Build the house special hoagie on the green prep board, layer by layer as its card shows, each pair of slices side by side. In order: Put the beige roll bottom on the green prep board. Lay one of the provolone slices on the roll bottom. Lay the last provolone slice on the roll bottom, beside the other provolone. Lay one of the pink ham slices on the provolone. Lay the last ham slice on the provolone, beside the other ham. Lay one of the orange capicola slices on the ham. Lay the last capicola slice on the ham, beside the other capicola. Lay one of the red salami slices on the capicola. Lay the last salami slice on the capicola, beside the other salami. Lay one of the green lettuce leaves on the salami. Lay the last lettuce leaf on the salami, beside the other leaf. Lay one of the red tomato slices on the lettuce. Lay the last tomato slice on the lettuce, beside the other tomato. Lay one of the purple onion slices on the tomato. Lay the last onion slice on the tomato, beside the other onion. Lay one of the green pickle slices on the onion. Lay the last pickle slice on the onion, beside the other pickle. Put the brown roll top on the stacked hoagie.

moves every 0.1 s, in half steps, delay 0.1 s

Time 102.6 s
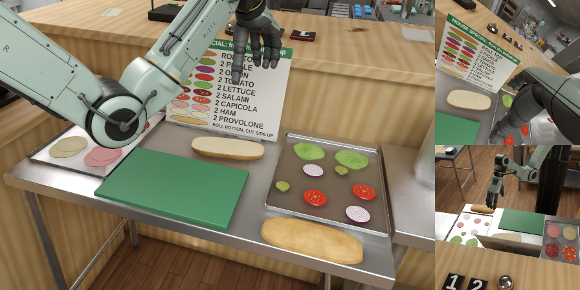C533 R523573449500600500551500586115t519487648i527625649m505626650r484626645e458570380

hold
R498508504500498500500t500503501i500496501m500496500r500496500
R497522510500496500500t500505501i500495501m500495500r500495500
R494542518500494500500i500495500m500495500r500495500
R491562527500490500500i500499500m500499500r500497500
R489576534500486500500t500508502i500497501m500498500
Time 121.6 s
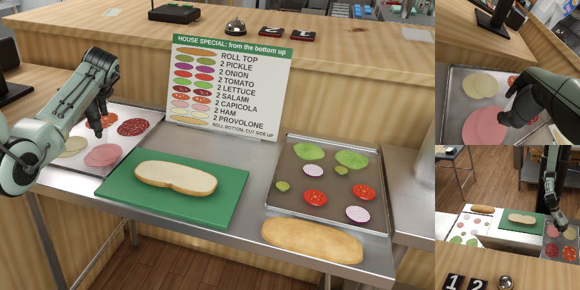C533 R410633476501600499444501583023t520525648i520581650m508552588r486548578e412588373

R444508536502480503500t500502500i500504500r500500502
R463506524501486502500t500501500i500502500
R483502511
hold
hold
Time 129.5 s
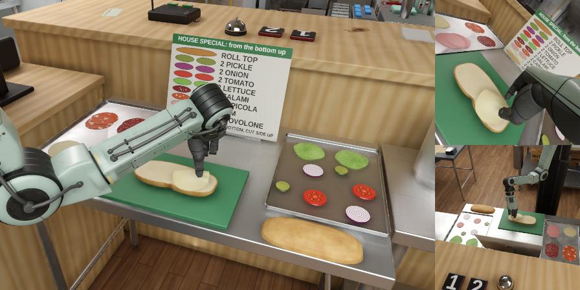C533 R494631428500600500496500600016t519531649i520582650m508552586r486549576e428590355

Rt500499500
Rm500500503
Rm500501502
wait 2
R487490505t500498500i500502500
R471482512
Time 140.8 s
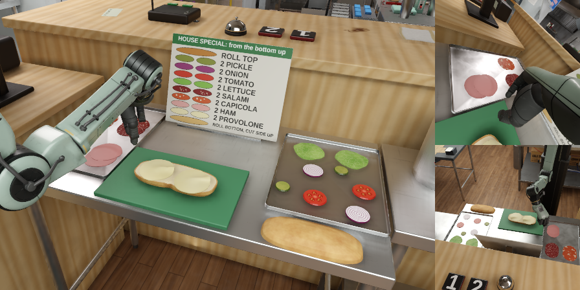C533 R442628461500600500452500588021t519528649i520585650m508552589r487549579e419590365

R450516544500466500500
R452520543501468502500
R456522537501472502500
R467520529501478502500
R478514520501486502500
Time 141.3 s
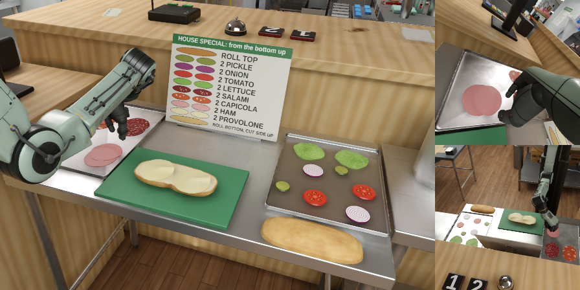C533 R430633472500600499430501572021t519528649i520585650m508552589r487549579e420587375

R489506509501492502500
hold
hold
hold
R497512500
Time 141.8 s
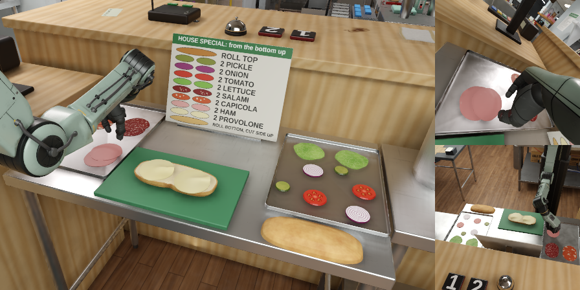C533 R428635473500600500426500568021t519528649i520585650m508552589r487549579e421585378

R494528499
R490542497
R490546497
R495540497
R499530498
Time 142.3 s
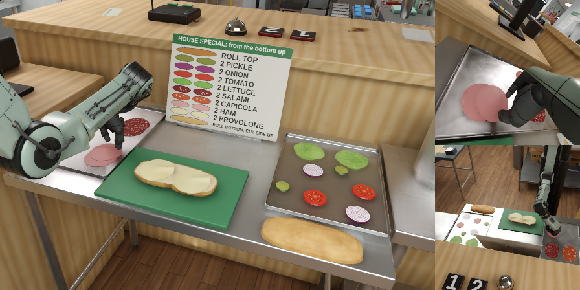C533 R426644473499600499426500568021t519528649i520585650m508552589r487549579e420586377

hold
R500508497
Ri499500500
hold
Rt500501500i499499500
Rt500504500i500496500
hold
Rt500504500i500495500
Rt500505500i501495500
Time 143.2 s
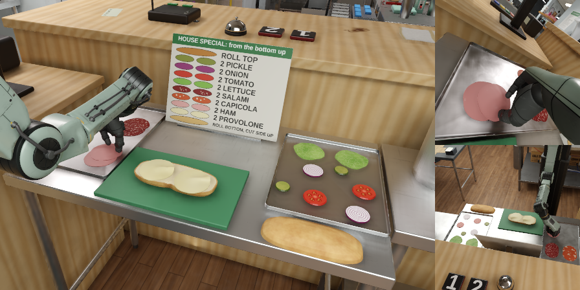C533 R426646473500600500426500568019t519529649i520583650m508552589r487549579e420586377

Ri501494500
Rt500505500i501493500
Rt500505500i500493500
Rt500506500i501492500
Ri501491499
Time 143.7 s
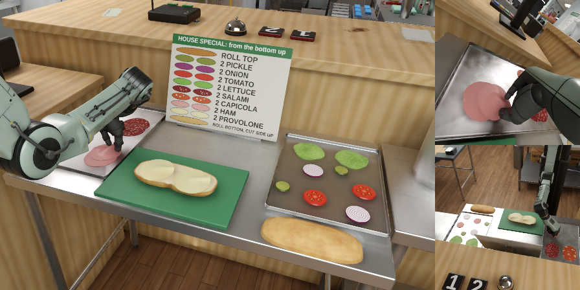C533 R426646473499600500427499568012t519534649i520578651m508552589r487549579e420586377

Rt500506500i500496499
Rt500506500i500498499
Rt500506499
hold
Rt501506498i501494499
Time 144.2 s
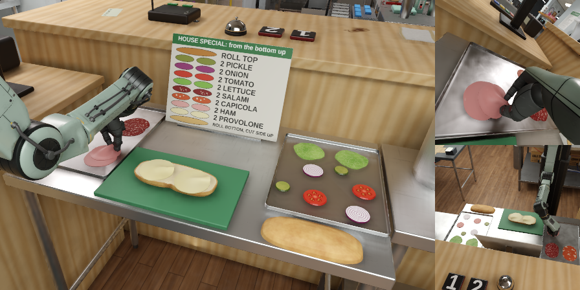C533 R427646473500600500427500568003t519540649i521574650m508552589r487549579e420586377

Rt501509497i501490497m500500497r500500497
Rt501511497i502488497m501500496
Rm501500496r500500496
Ri501493498m500500496r500500497
Rt501507498i501492497m500500496r500500497
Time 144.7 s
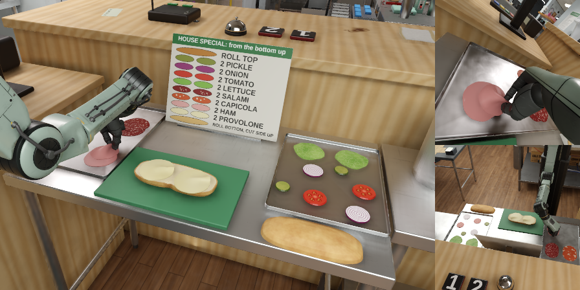C533 R426646473499600500427499568000t520547647i522568649m508552585r487549575e420586377

Rm500500496r500500497
R500504497499500498500m500500496r500501497
R500492497m500500496r500501497
R500476497m500500496r500501497
R502454499m500501497r500501497
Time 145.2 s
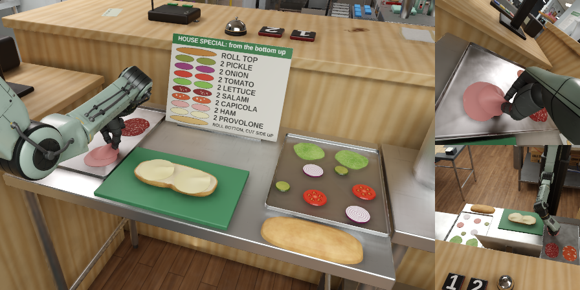C533 R426644473500600500427500568000t520547647i522567649m508553578r487550570e419586377

R505436496r500501498
R513432490m500501499r500502498
R522440486
R522456486
R519472488
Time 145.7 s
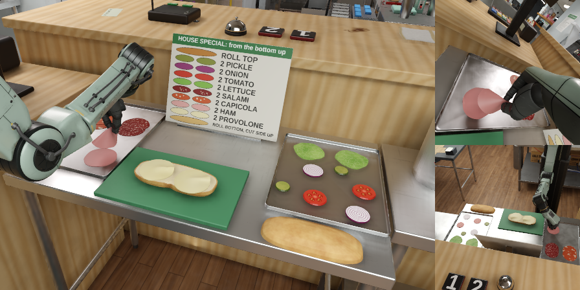C533 R430629470500600501427500568000t520547647i522567649m508554576r486552567e420586376

R511486494
hold
hold
hold
R513498490500506500500
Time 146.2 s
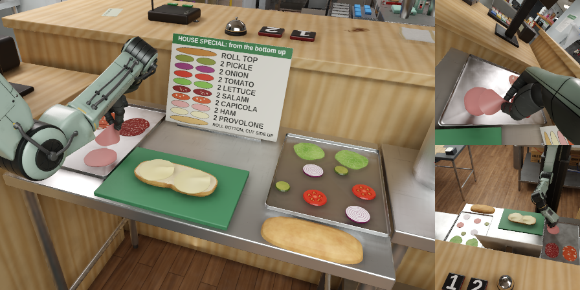C533 R431626469500600500427500568000t520547647i522567649m508554576r486552567e421586376

R530496479500512500500
R550494466500518500500
R567494455500522500500
R579492448500526500500
R583492448500530500500
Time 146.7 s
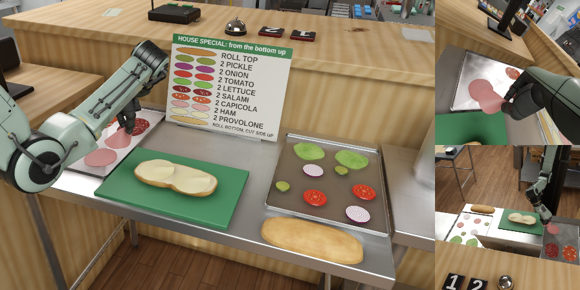C533 R446624459500600500440499580000t519547647i522567649m508554576r486552567e423588369

R583492448499530498500
R584494445497530500500
R582494443499530498500
R582494443499532498500
R580498443499532498500
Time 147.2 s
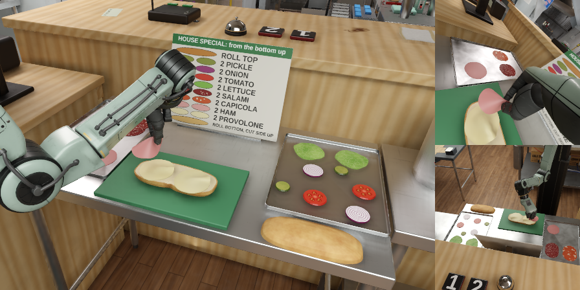C533 R467623446500600500463499593000t519547647i522567649m508554576r486552567e424589362

R580498443499532498500
R580500443499532498500
R577506445499530498500
R565522460499522498500
R547534476499514498500
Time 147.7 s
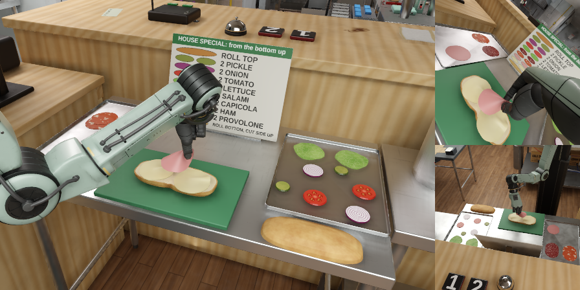C533 R488623430500600501492499600000t519547647i522567649m508554576r486552567e426590356

R529536492
R517532499
R507518502
hold
hold
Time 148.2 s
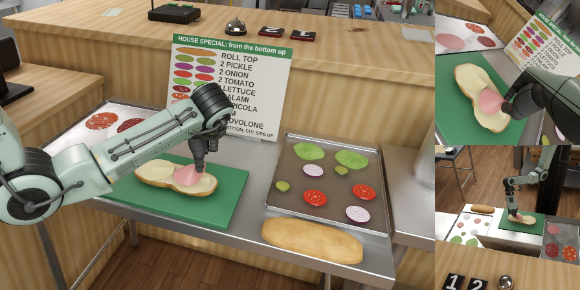C533 R494631428500600500496500600000t519547647i522567649m508554576r486552567e428590355

hold
R500500500
Rt501502499i500497499m500500502r500499503
Rt501492501i499507501m500497505r500497507
Rt500484501i498514501m500500508r500498507
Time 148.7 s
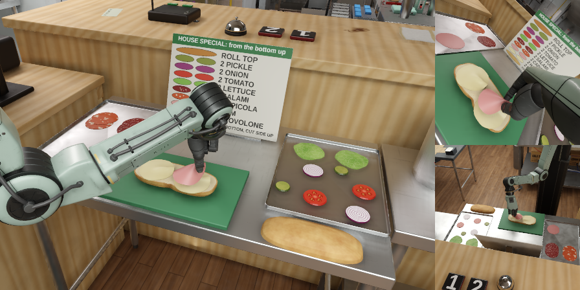C533 R494631428500600500496500600000t519545647i522569649m508553578r487550570e428590355

Rt500484501i498515501m499500510r500499507
Ri499509500r500499506
Rt500497500m500499504r500499505
Rm500500502
hold
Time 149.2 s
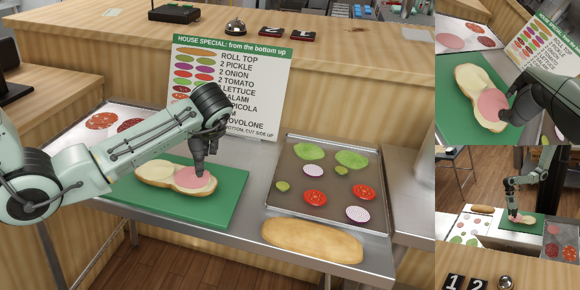C533 R494631428500600500496500600019t519530648i520583650m508552589r487548580e428590355

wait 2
R487490505t500498500i499502500
R470482513500502500500
R446484525500506500500
R422490533498508501500
R410496540500510500500
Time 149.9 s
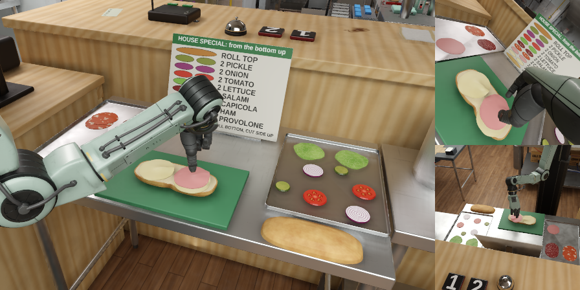C533 R488628431500600500498500600021t519528648i520585650m508553589r487548580e424591355

R406500543500510500500
R404502542501510502500
R404504542501512502500
R405508541501512502500
R406510543503510500500
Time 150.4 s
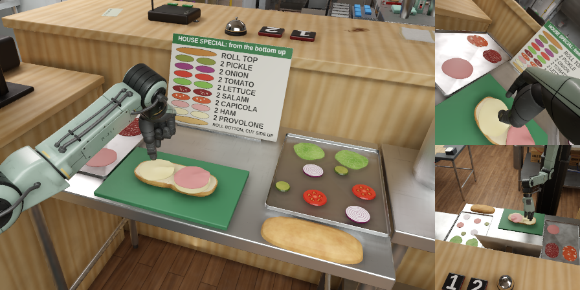C533 R459628444500600499510501600022t519528648i520585650m508553589r487548580e410593348

R406514543503510500500
R406518543501510502500
R410520540501510502500
R417520537501510502500
R438516528501506502500
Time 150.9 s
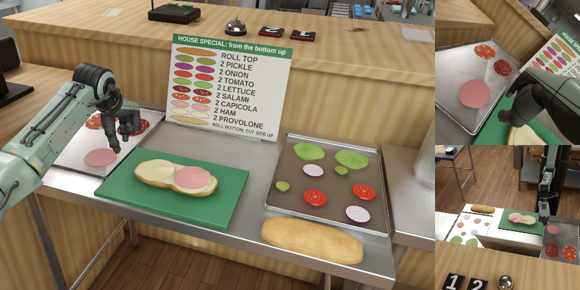C533 R436632455500600499519501598022t519528648i520585650m508553589r487548580e406593346

R459510519501504502500
R479506509
hold
hold
hold
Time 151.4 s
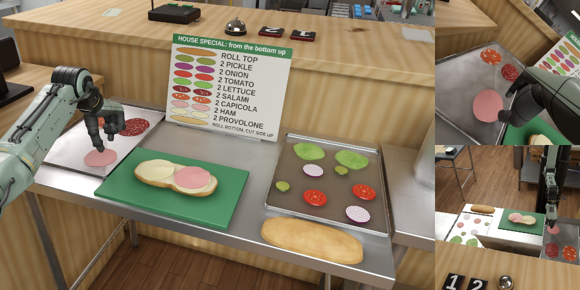C533 R426635459500600500522500597022t519528648i520585650m508553589r487548580e406593346

R500512500
R501526502
R501540502
R501550502
R501544502
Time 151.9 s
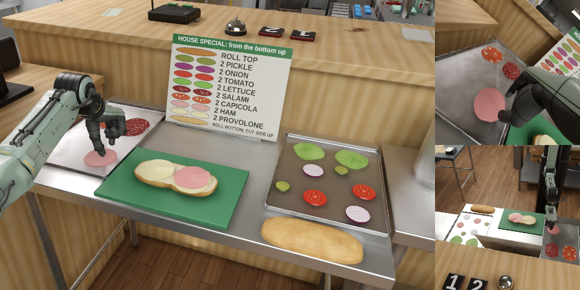C533 R426640459499600500522500597022t519528648i520585650m508553589r487548580e406593346

R500530500502500499500
R500516500
hold
hold
Rt501504500i501496500m500500499r500500499
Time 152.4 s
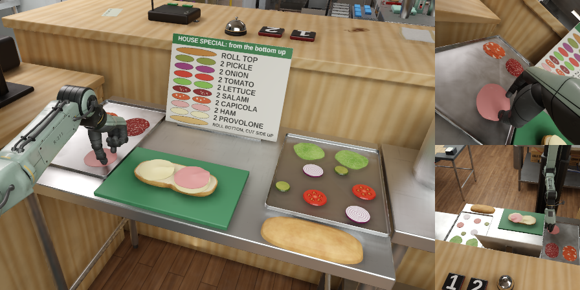C533 R426646460500600500522500597022t519528648i520585650m508553589r487548580e406593346

Rt501509499i501492499m500500496r500500496
Rt501512498i501490498
Rt501512498i501490498m500500496r500500496
Rm500500496r500500497
Rt501507499i501495499m500500496r500500497
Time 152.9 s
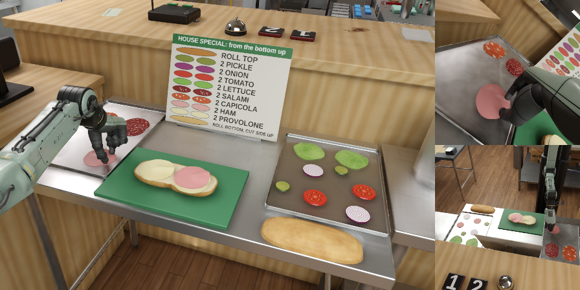C533 R426646460500600500522500597009t520536647i521575648m508553584r487548575e406593345

Rt501506499m500500496r500501497
Ri500496499m500500496r500501497
Rt500505500i500497500m500500496r500501497
Rt500504500i500497500r500501497
Rt500505499i500497500m500501498r500501497
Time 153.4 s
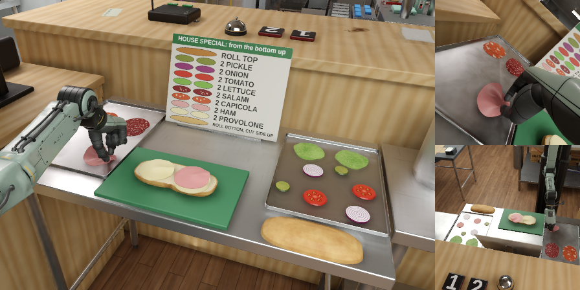C533 R426646460500600500522500597001t520541647i522570648m508553578r487550570e406593345

Rt500506499i500496499r500501498
Ri501496499m500501499r500501499
hold
Rt501504499i501496499
hold
R500498500
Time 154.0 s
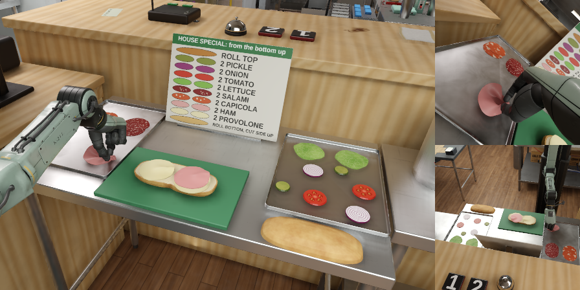C533 R426646460500600500522500597000t520545646i522568647m508554576r487551568e406593345

R500486500t500504499
R500464500i500497500
R502442499
R508432494t500502500i500498500
R519434488t500503500i500497500
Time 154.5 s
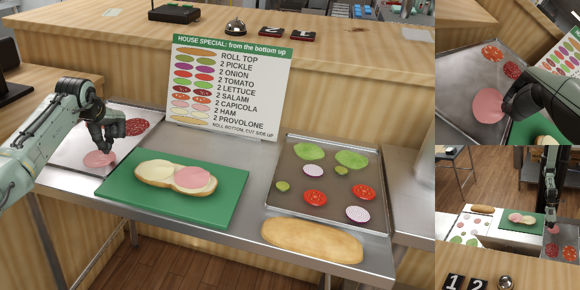C533 R427637460500600501522499597000t520548646i523565648m508554576r487551568e406593346

R520452490t500494503i499506503m500498514r500497512
R512478496t499497503i499503503
Rt500500502i500500502
Rt500504500i501495500
R498504501t500497499i500502499
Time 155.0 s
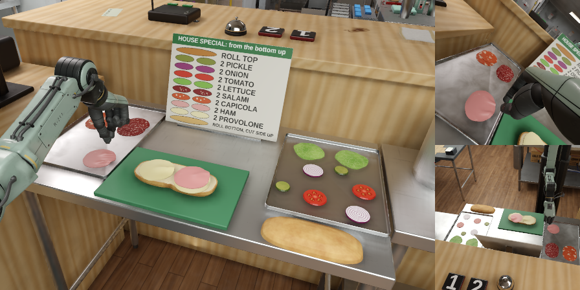C533 R430629458500600500522500597000t520546649i522567651m508552589r487548579e406593347

R492514503t500492500i499507499
R486522508t500489500i499511500
R483528508t500489500i498511500
R486524508t500489500i498511500
R492514503t500490500i499509500
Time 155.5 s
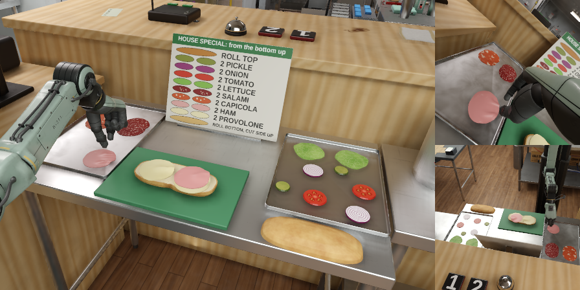C533 R427633459500600500522500598009t520536648i521576650m508552590r487548580e406593347

Rt500494500i499506500
hold
hold
R499512498
R498526497
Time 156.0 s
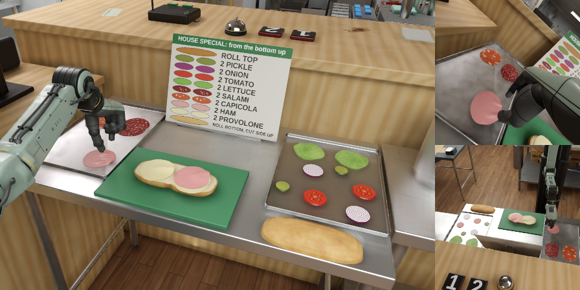C533 R426635460500600500522500597023t519527648i520586650m508552590r487548580e406593346

R496542495
R498550494
R498544494
R499532498
R500516500
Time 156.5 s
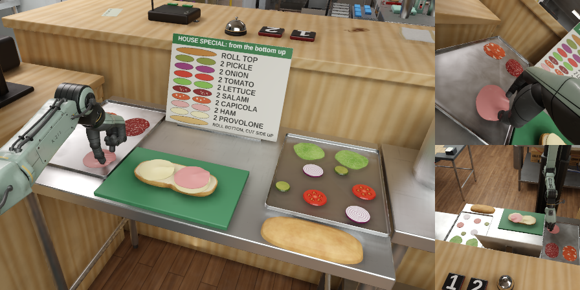C533 R426645459500600500522500597023t519527648i519586650m508552590r487548580e405593344

hold
hold
Rt500502500i500499500
Rt500505500i500496500
hold
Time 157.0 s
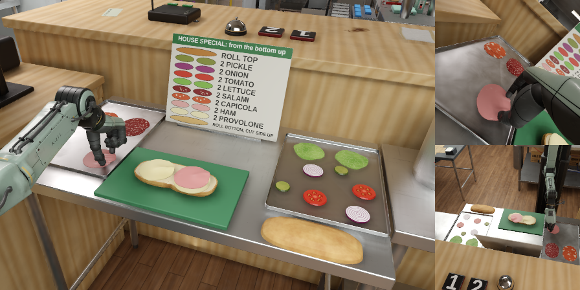C533 R426646459500600500522500597023t519526648i520585650m508552590r487548580e406593344

Rt500501500i500495500
Ri500495500
Ri501494500
Rt500501500i501494500
Rt500501500i501493500
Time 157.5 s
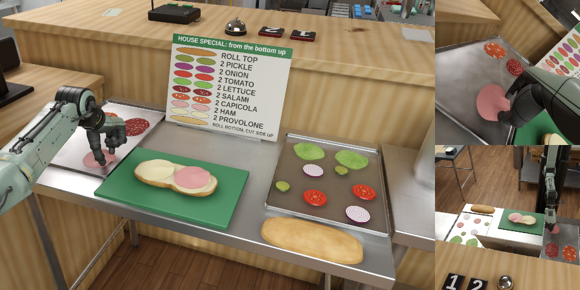C533 R426646459500600501522499597022t519525649i520582650m508552590r487548580e406593344

R499512496i501493500
Ri501492499
Rt500504499
Rt501509499i502490497m500500498r500500498
Rt501513498i502488496m500499496r500500496
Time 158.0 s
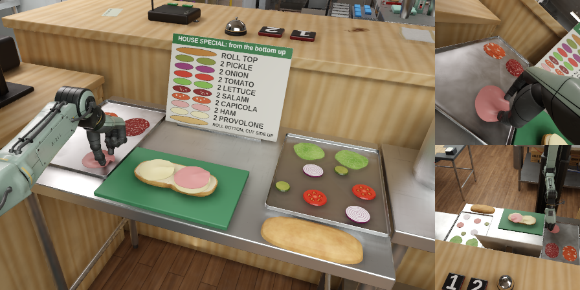C533 R426646459500600501522499597019t519525649i521575651m508552590r487548580e405593344

Rt501512498i502489497
Rm500500496r500500496
Rt501508499m500500496r500500497
Rt501507499i500497499m500500496r500500497
Rt501507499m500500496r500501497
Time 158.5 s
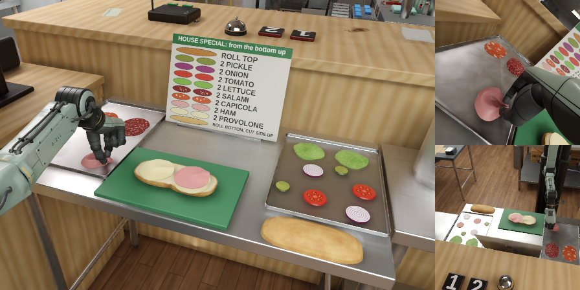C533 R426646458500600500522500597003t520535647i523563647m508552584r487548574e405593344

Rt500507499i500497500m500500496r500501497
R500506500i500497500m500500496r500501497
R500494500t501506499i501496499m500501497r500501497
R500478500t501506499i501496499r500501498
R502454499i501496499m500502499r500502499
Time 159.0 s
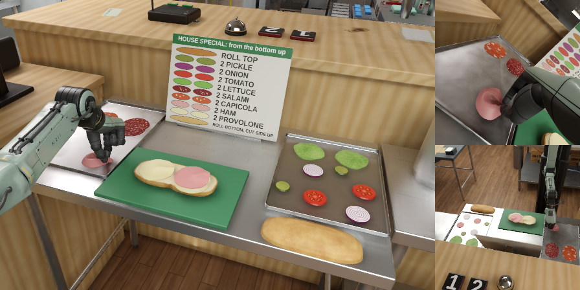C533 R426645458500600500522500597000t520542646i523559647m508552577r487550568e405593344

R503434498m500502499r500502499
R512430493t500503499i500496499m500501499
R524438489t500504499
R521460491t499497502i498506503m499498514r500496512
R509484495t499499502i499504503
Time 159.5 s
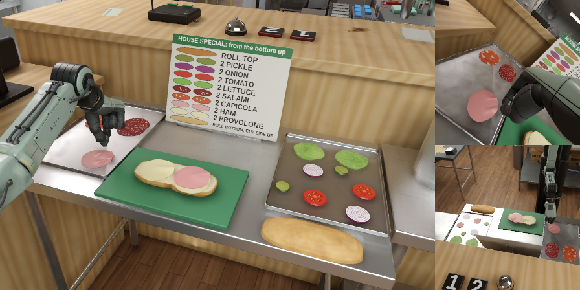C533 R429629457500600501522499597000t520543647i523559648m508554576r487552568e406593345

R502498499t500501502m500500510
Ri500501501r500500503
R494510502t500498500i498511500
R488522507t500494500i498513500
R483530511t500491500i498517500
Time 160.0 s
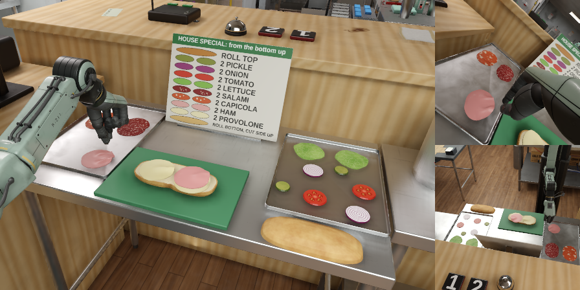C533 R429629457500600500522500597000t519543649i522566651m508552590r487548580e406593345

R482530509t500490500i499511499
R488520507t500489500i499510499
R494508502t500492500
Rt500495500
hold
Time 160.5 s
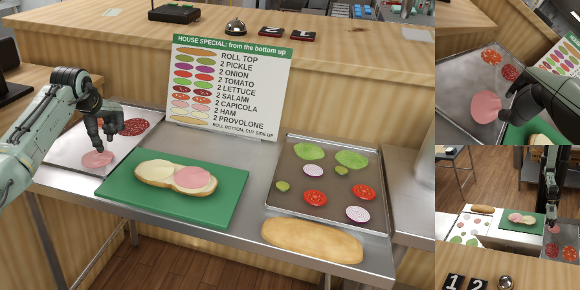C533 R426635459500600500522500597023t519527649i520586650m508553590r487548580e406593345

hold
R500510500
R497522500
R493536498
R492550496
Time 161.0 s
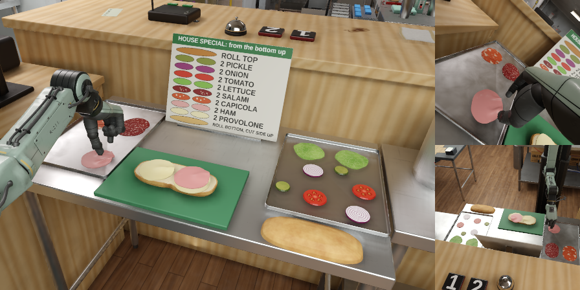C533 R425637458500600500522500597024t519526649i520586650m508553590r487548580e406593345

R495548497
R497536500
R498520501
Ri500501500
Rt501501500
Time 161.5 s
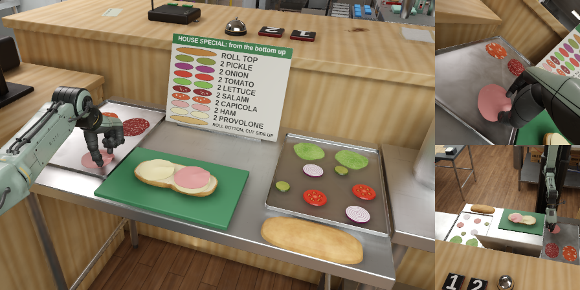C533 R424646458500600500522500597025t518525649i520586650m508553590r487548580e405593344

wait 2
Rt501505500i500498500
Ri500497500
hold
Rt501501500i500496500
hold
Ri500496500
Rt501501500i500496500
Ri501495500
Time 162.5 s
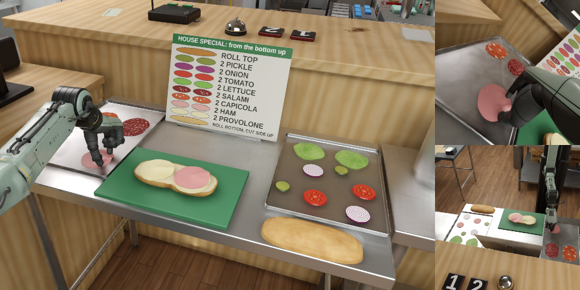C533 R424646459500600501522499597024t518524649i520582650m508552589r487548580e405593344

Ri501495500
Ri501494500
Ri501494500
Ri501493500
R499514496i501492499
Ri501491499
Ri501491499
Ri501493500
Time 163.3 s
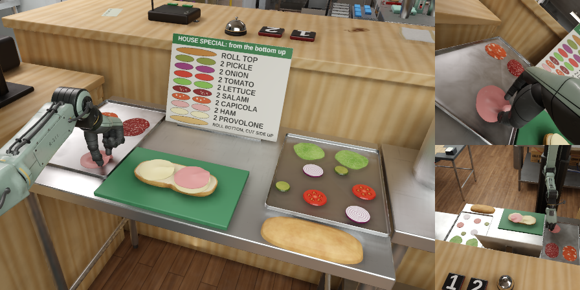C533 R424646459500600501522499597020t519524649i521576651m508552589r487548580e405593343

Ri501493500
Ri501491499
Ri501490499
Ri501489499
Rt500503500i501493498
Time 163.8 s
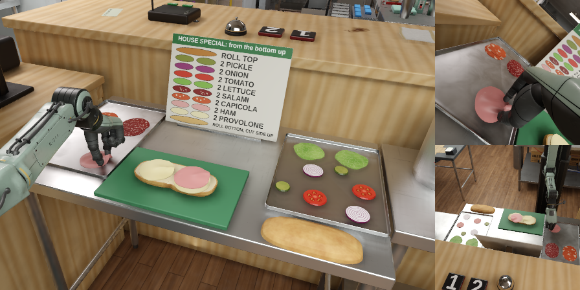C533 R424646459500600502522498597017t519525649i521570652m508552590r487548580e405593343

Rt501509499i502490497m500500499r500500499
Rt501513498i502489496m500499496r500500496
Rt502516498i502490497
Rm500500496r500500496
Rt502514498i501496499m500500496r500500497
